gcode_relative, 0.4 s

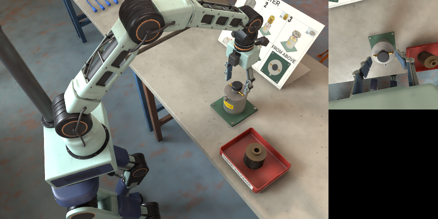R 612 72 161, -1 0 -100, 37 -93 0, 83. Base. Camera 227 -572 995, 8 59 -80, 96 -27 -10

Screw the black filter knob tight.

G91 G1 X0.2 Y0.0 Z58.6 A0.0 B0.0 C0.0 S137.7
